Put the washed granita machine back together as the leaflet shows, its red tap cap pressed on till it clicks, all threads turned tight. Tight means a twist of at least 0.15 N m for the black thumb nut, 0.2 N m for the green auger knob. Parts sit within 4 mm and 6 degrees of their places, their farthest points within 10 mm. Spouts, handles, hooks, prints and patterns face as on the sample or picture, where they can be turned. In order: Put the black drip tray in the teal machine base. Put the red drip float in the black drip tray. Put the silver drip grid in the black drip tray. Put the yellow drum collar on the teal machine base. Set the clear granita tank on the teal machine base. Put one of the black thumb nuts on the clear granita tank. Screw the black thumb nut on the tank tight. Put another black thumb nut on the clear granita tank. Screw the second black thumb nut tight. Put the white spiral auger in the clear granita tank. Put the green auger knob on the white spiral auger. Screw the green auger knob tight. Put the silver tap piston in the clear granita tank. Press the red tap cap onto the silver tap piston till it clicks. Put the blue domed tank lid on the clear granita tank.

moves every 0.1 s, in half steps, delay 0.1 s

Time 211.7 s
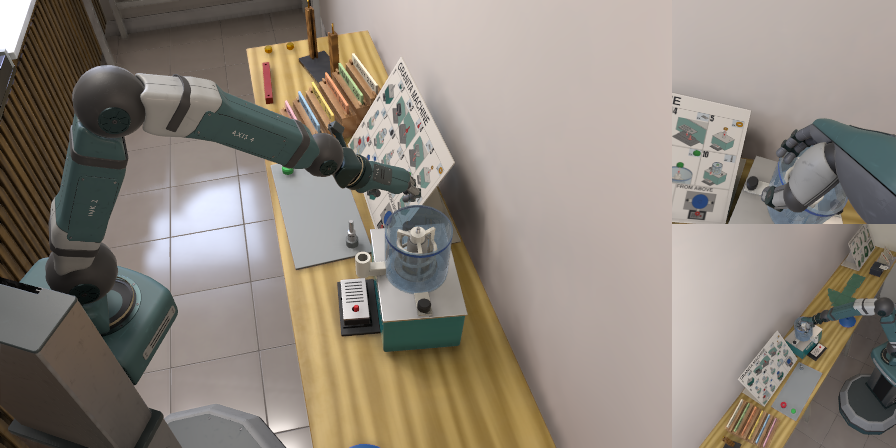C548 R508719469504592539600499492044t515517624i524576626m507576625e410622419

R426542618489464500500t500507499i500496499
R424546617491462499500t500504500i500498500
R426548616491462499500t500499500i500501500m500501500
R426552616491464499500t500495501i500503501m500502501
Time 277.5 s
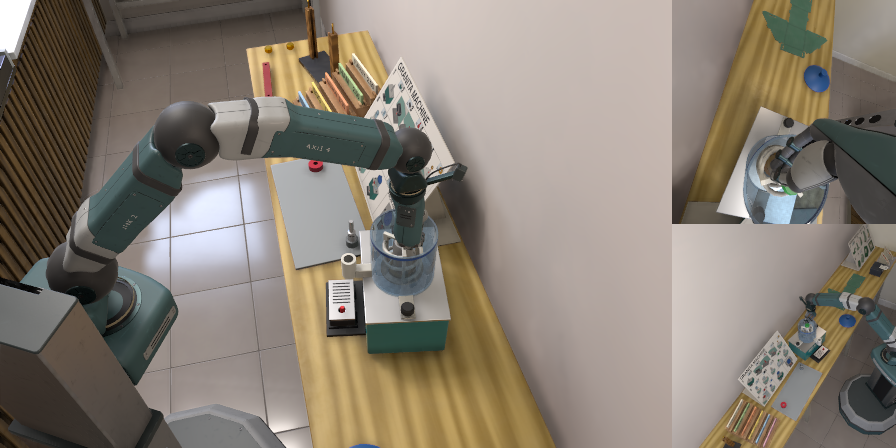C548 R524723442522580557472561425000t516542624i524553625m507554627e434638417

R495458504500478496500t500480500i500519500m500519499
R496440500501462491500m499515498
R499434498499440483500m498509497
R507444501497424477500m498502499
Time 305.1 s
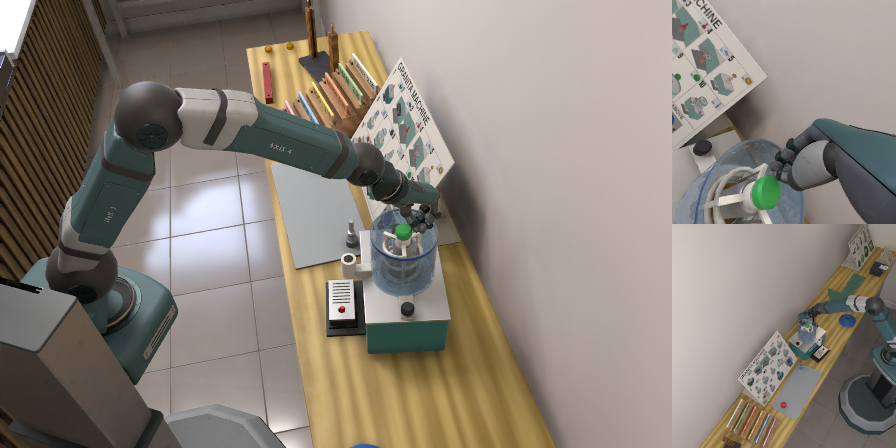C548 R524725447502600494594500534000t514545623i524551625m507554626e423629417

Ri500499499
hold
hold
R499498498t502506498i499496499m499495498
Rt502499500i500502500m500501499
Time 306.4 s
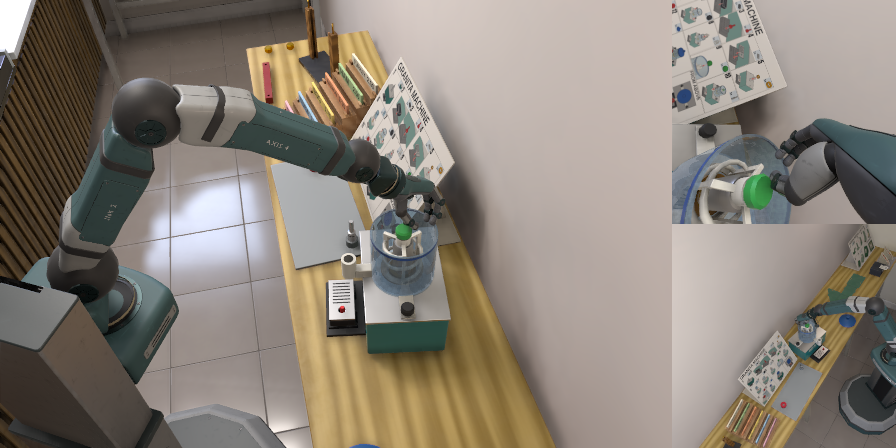C548 R525724447518596477580499560018t517538621i524570626m506571625e422628418

Rt499494503i500494500m500495500
R495508498t500494503i500494500
Rt501495503i500494500m500495500
Rt502496503i500494500m500495500
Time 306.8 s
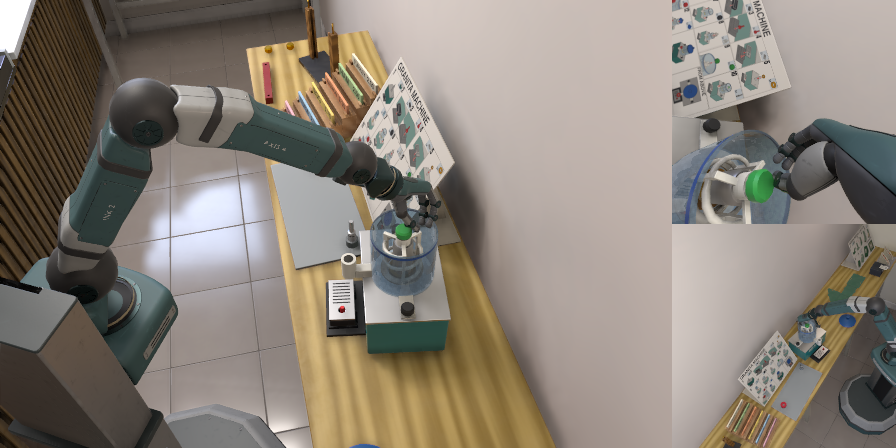C548 R524724447519595476579499561008t513541622i524562626m506565625e421628418

Rt502497502i500494500m500495500
Rt502498502i500494500m500495500
Rt502499502i500494500m500495500
Rt502488502i500504500m500504500
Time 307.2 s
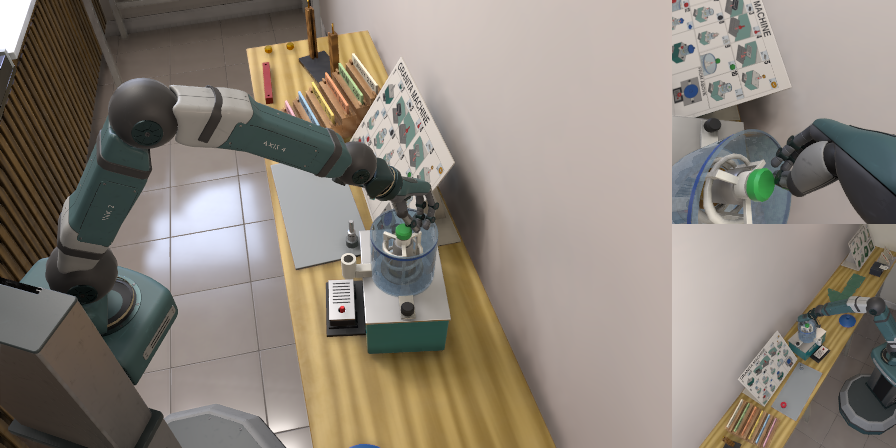C548 R524724446519595476579499561000t513542623i524555626m506559625e421628418

R498506501t503474501i500520500m500515500
Rt504470500i500518499
Rt505468500
Rt506469500
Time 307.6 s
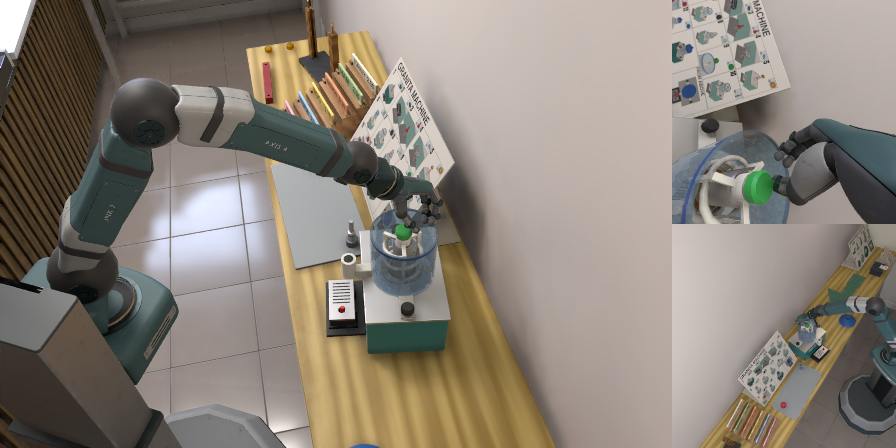C548 R526724447520595476579499562026t511532621i524572625m506573625e421628418

Rt508470501
Rt509475501
Rt511483501
Rt512496501
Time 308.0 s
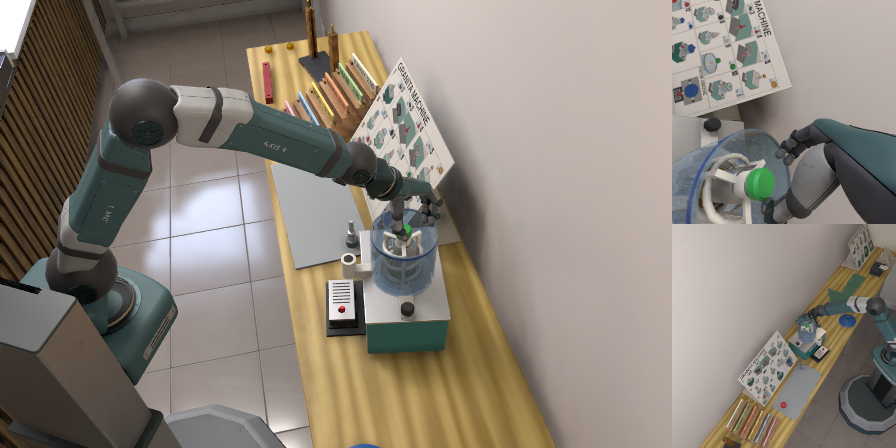C548 R524725446519595476579500562055t513504622i524573625m506574625e421628418

Rt508505501
Rt505510501
Rt503512501
Rt502514500
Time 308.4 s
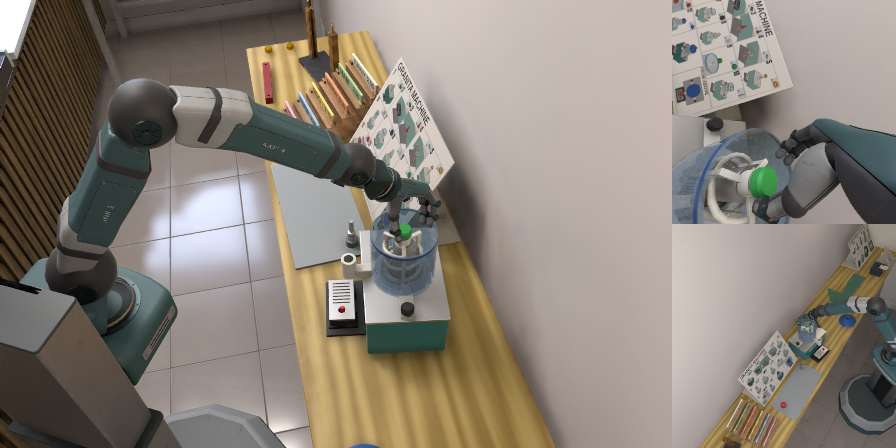C548 R524725446519595476579500562055t519504624i524573625m506574625e421628418

R506498504506506498500t501516500
R510496504513514495500t501519500
R515492505522522491500t502522499
R517488504528526488500t503526499
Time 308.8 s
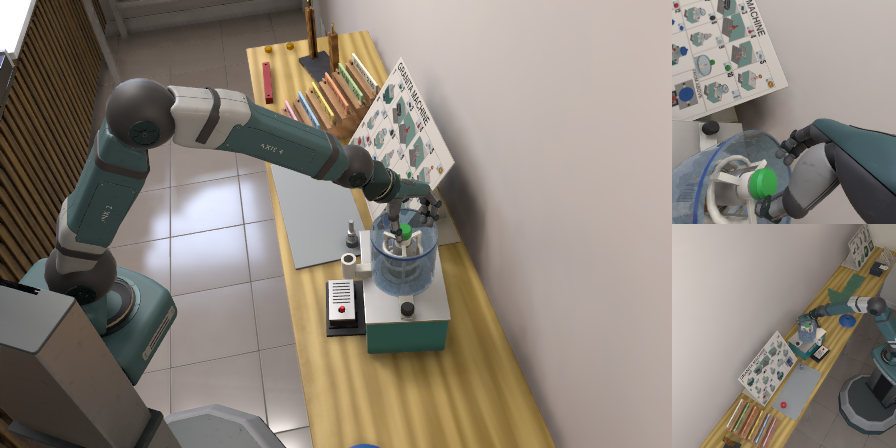C548 R524724446519596480582495557055t515503624i524573625m506574625e421627417

R518488506528524488500t505530498
R518490507521518489500t507533498
R517492508512510493500t510536497
Rt513539497
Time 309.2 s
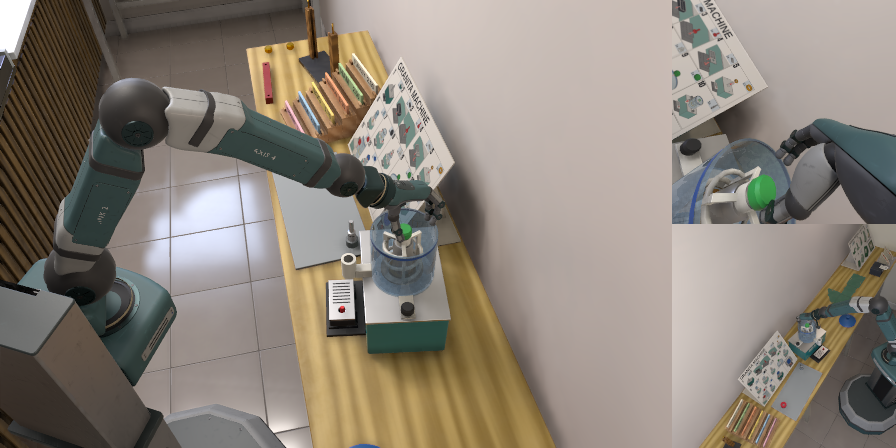C548 R525723446524597493589482543057t507501623i524573625m506574625e419626416

R516496506t515542497
Rt518543496
Rt522533495
Rt508504499
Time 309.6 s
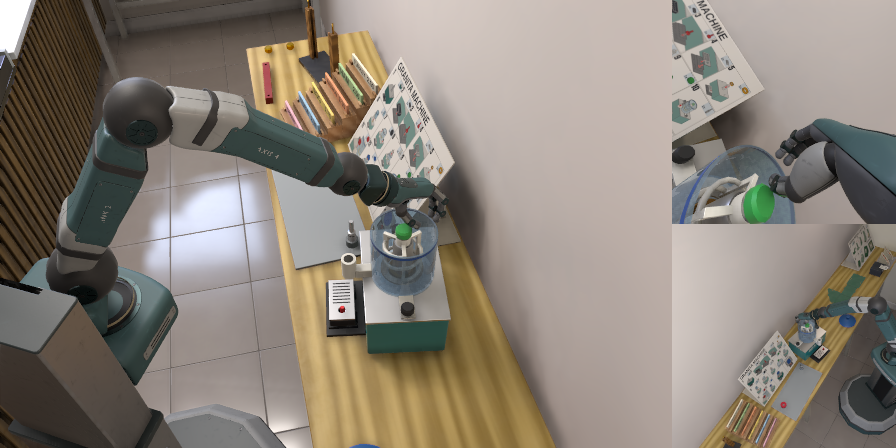C548 R527723449525597493589480542017t521542620i524573625m506574625e420626417

Rt496483504
R502500495t492478505
Rt493482503
Rt495488501
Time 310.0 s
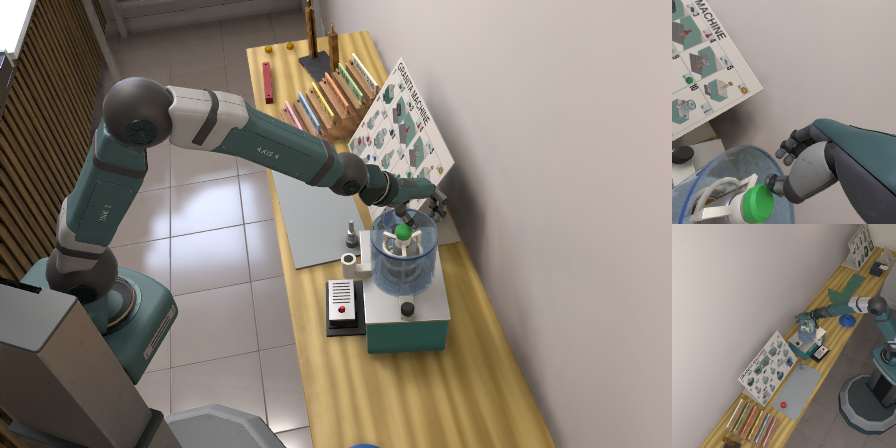C548 R527722448525597494589480541029t518530624i524573625m506574625e420626417

Rt496488501
Rt497486501
Rt498485501
R495502504t499485501
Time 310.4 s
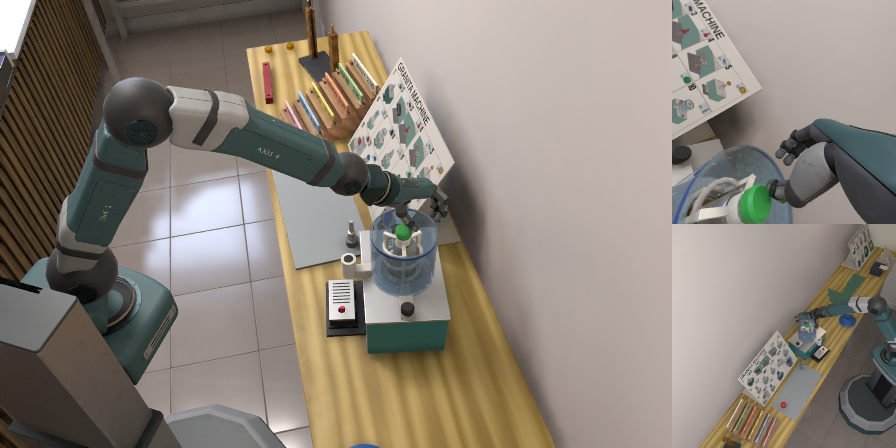C548 R527722447525597494589480541031t514527623i524573625m506574625e420626417

R494504516501498502500t500484501
R495504524500496500500t502484501
R501504528500496500500t505484502
R511504521t506485502
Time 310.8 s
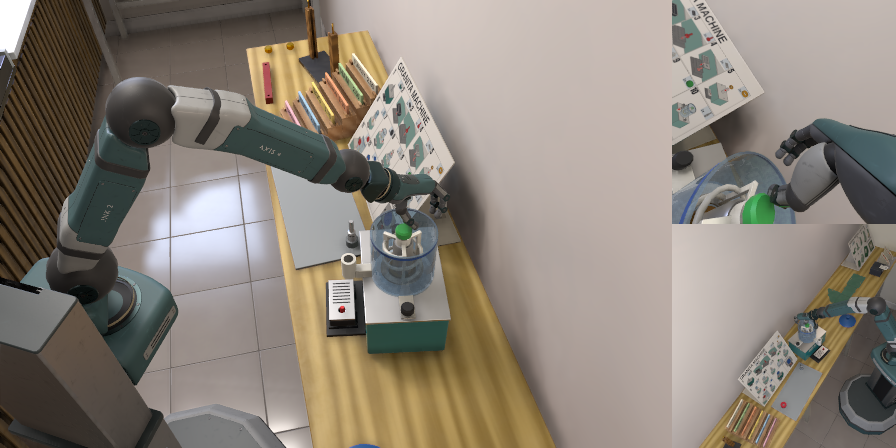C548 R528722451525597494588480543036t511522623i524573625m506574625e420627417

R520504511t506487501
R526502500t504492500
R524500490500502500500t502497500
R520498481500504500500t499507500
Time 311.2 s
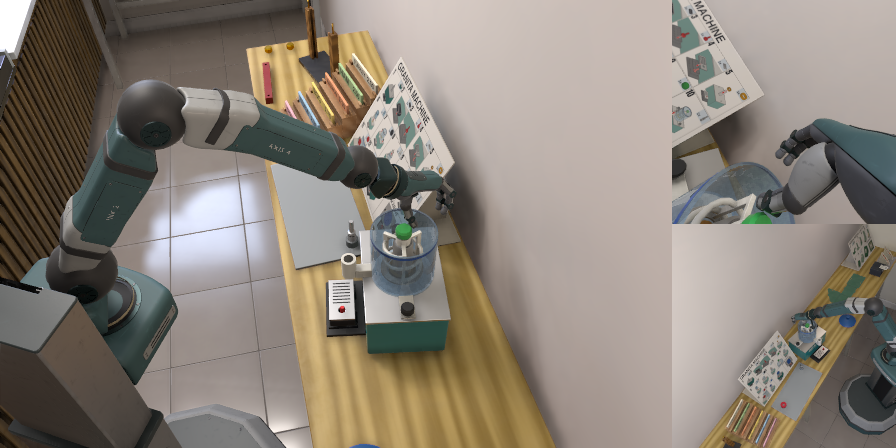C548 R532722453525597494588480543050t517509625i524573625m506574625e423629419

R511500476500504500500t498511500
R502500473500504500500
R491500473500504500500
R482498479
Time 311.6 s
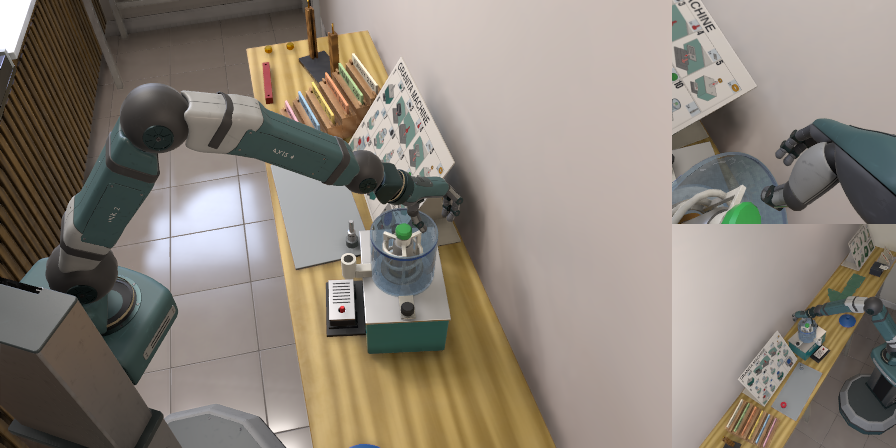C548 R533723448524597493589481540040t516518625i524573625m506574625e424630418

R476500489
R473500498
R475500508500498500500
R480500519500496500500
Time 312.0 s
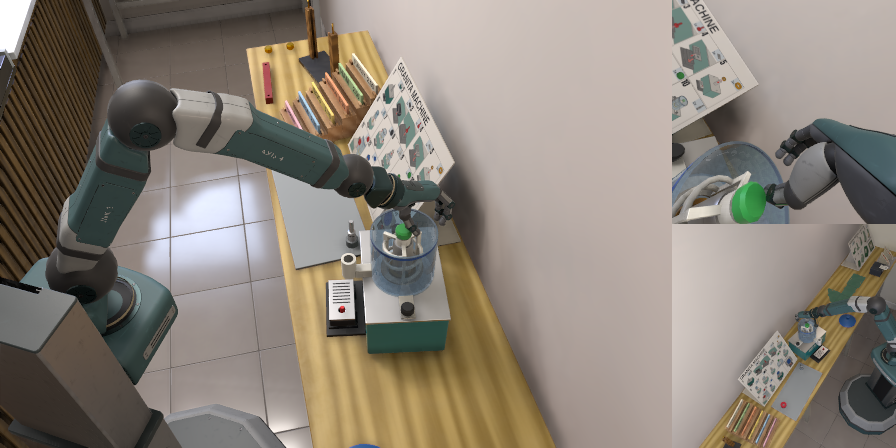C548 R529722446524597493589480540037t514522624i524573625m506574625e421627416

R485502526500494500500
R493504529
R505504526501496502500t506492501
R515504520t506491501
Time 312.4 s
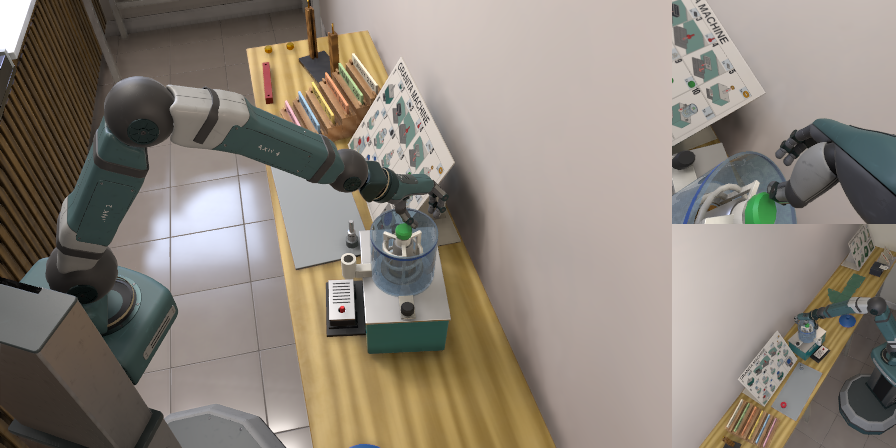C548 R527722451525597494588480543033t513525624i524573625m506574625e420627417

R524500511
R527500502t499499500
R525500492500502500500t498502500
R520500481500504500500
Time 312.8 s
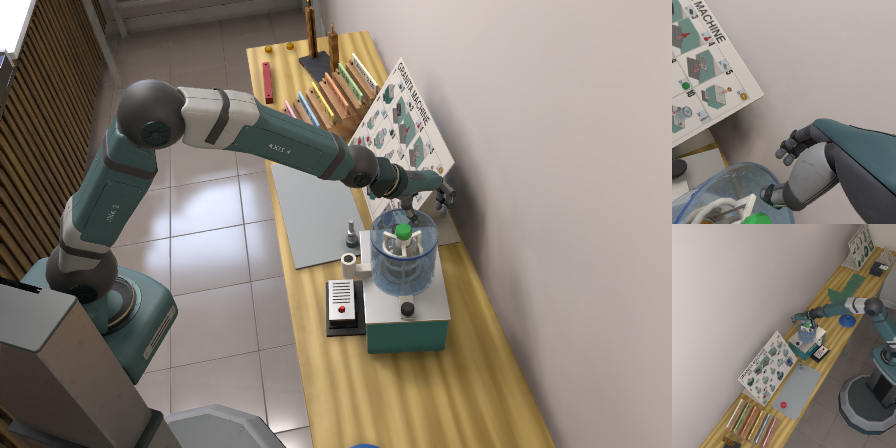C548 R532722453524597494588481543040t517518625i524573625m506574625e423629419

R513498475500504500500t499502500
R502498473499504498500
R489500474499504498500
R482500477
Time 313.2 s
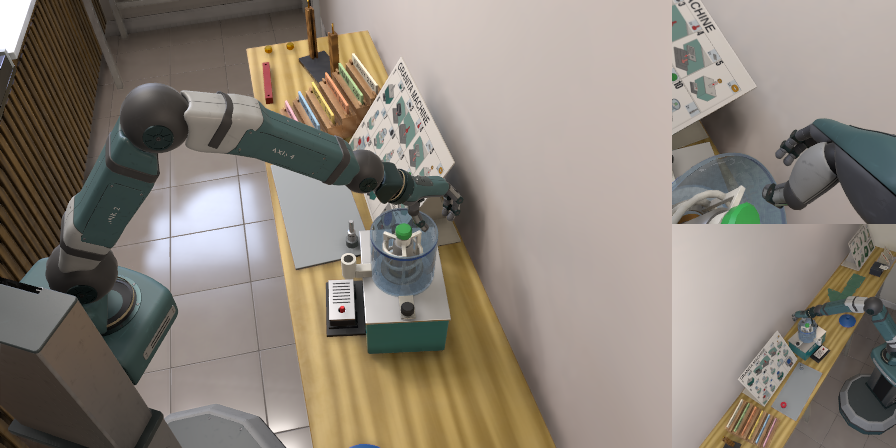C548 R533722447525597493589480540038t516520625i524573625m506574625e424629417

R477500488500502500500
R473500498500500500500
R474500511500498500500
R480500515500496500500
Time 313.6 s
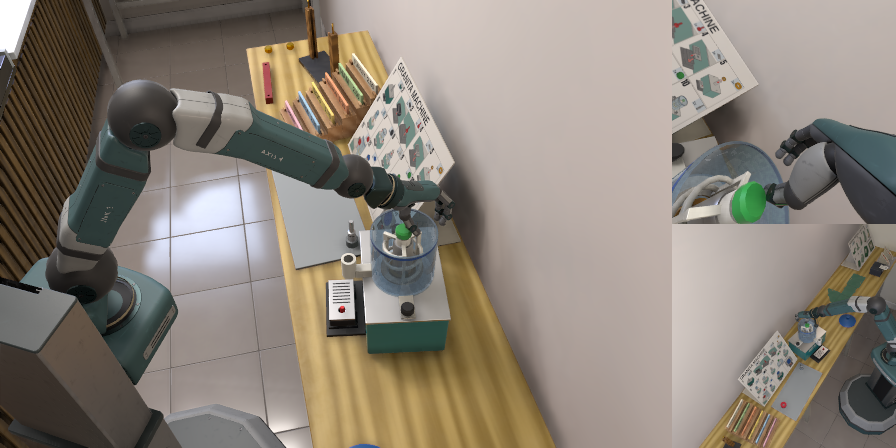C548 R529722446525597493589480540036t514522624i524573625m506574625e421627416

R487502510t503496500
hold
Rt506492501
Rt506490502
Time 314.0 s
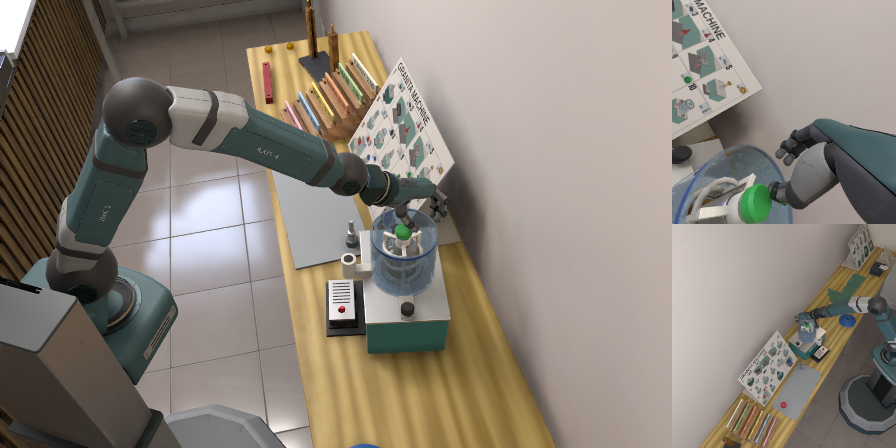C548 R527722447525597494589480542032t512527623i524573625m506574625e420626417

Rt507489502
R496504500t507487502
Rt508487502
Rt509486502
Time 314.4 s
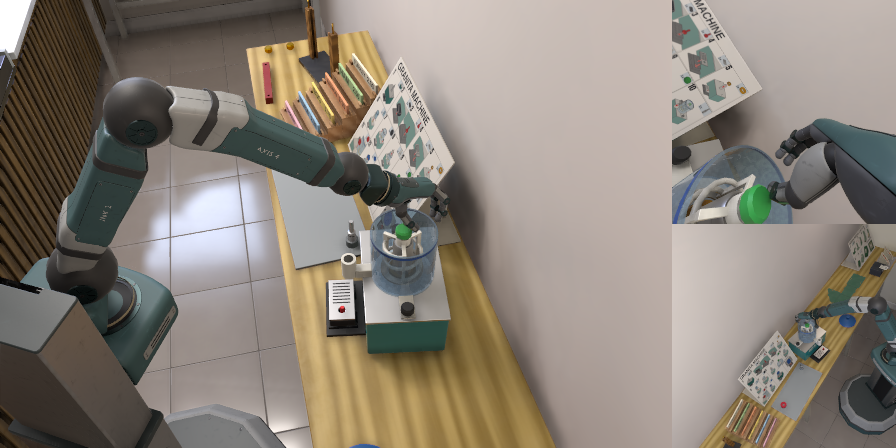C548 R527722448525597494589480542033t512526623i524573625m506574625e420626417

Rt509485501
Rt510484501
Rt510483501
R487506495t509482501
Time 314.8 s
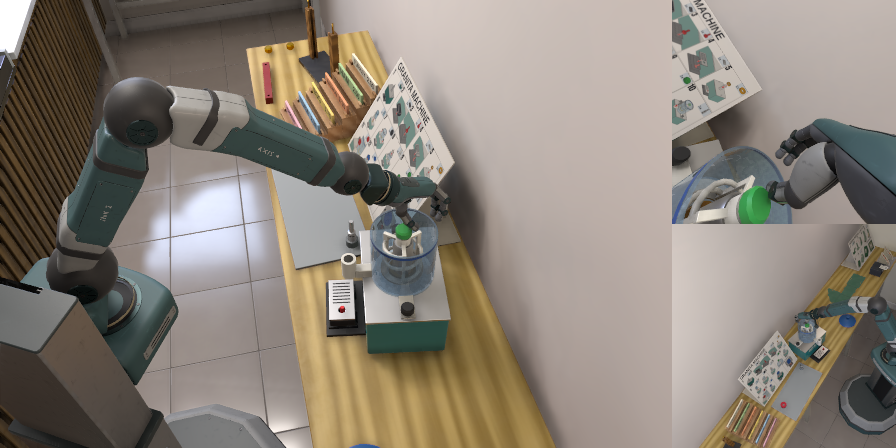C548 R528722448525597494588479542033t514526623i524573625m506574625e420626417

R476506490t506488502i500499500m500498500
R475498491497498503500t501498502i500496501m500495500
R481486495492494506500t500498502
R488474503475478508500t499494502i500496500m500495500
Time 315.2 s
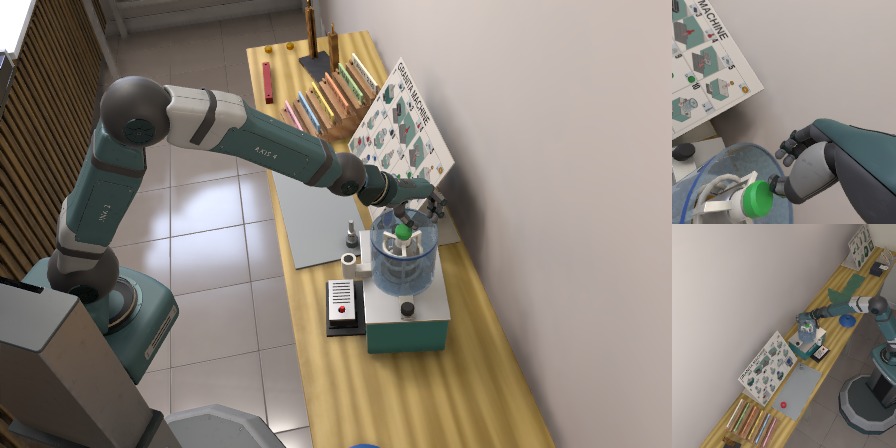C548 R526722447525597492588481543021t516535623i524571626m506571625e418626416

R491460510455458512500t499494502m500499500
R489454511444442517500t498492501i500497499m500497500
R495478513441432521500i500498500
R501496513442428522500
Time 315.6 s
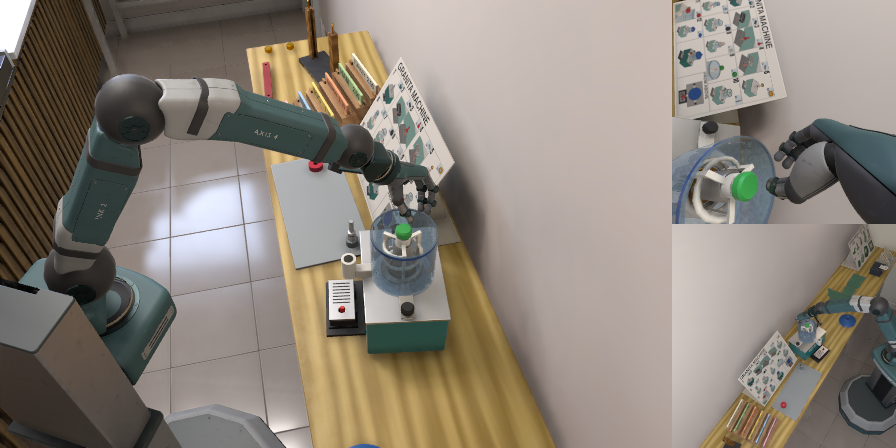C548 R524716448522593470570506571024t515529624i524567625m506567625e418626417

R496498510447424523500
R491500508451420523500
R492504506454416524500
R493512503459414526500t500501500
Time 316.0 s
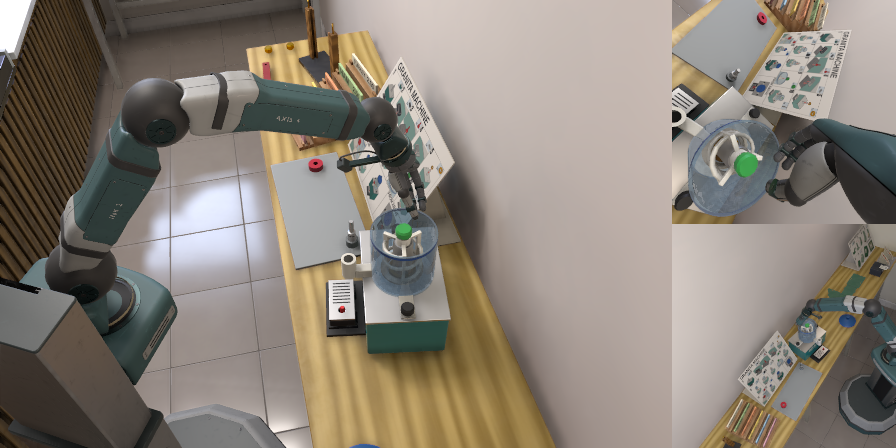C548 R523715449531581451520545587024t515527624i524566625m506566625e424630421

R491514499462412529500
R490520496469412530500
R492528492475412533500t500502500i500498500m500498500
R497532493483432527500t500504500i500495500m500495500
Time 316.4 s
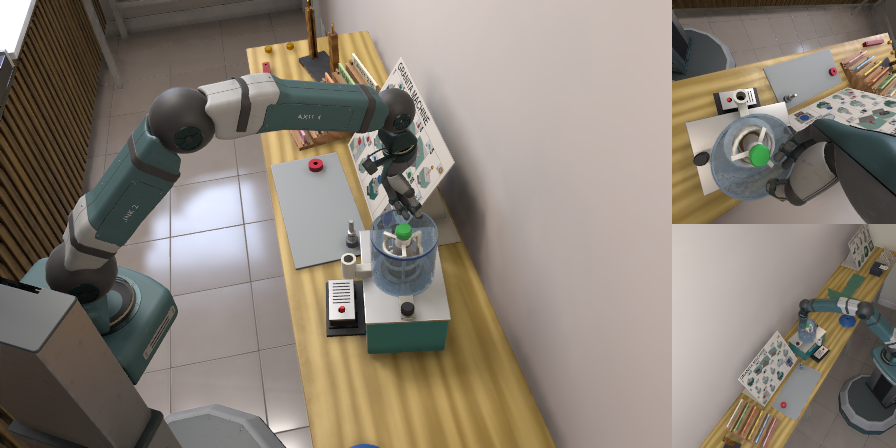C548 R522718449546577456459563566023t515528624i524566625m506566625e431637425

R498530494492460517500t500504500
R499526492497486508500t500504500i501499501m500495500
R500518489499502503500t500504500i502502502m500495500
R504512494499530503500t500504500i502504503m500495500
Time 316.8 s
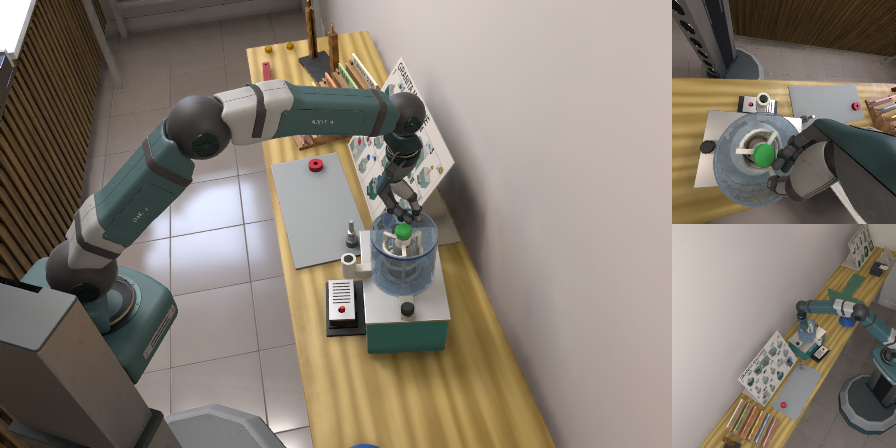C548 R522722450548580463437561549009t515532624i522551622m506560625e436642427

R510510498501562502500t500504500i502505504m500495500
R515508500500590500500t500504500i502505504m500495500
R519506503500608500500t500504500i502504503m500495500
R522506506500616500500t500505500i502501502m500495500
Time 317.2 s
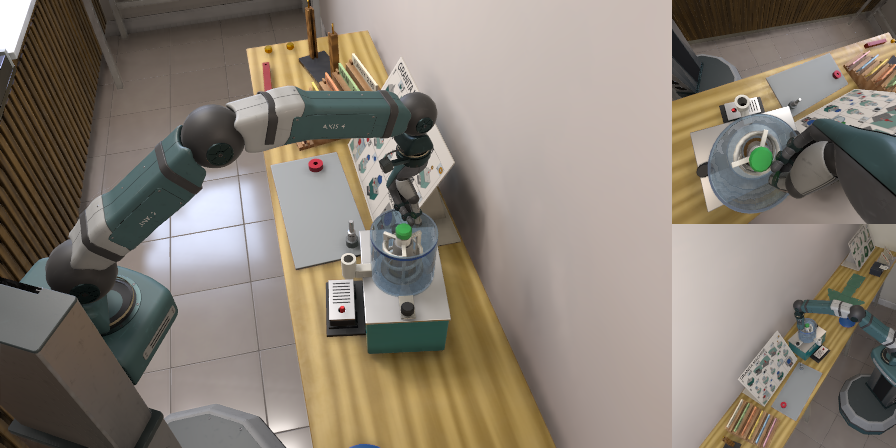C548 R523723450526580446465560572000t515537624i523550624m506554626e440648428

R525504502501618497500t500505500i501499501
R524500496500618496500t500505500
R522498491502616495500t500504499i499498500m500497499
R519498488504616494500t501509497i498495498m500496498
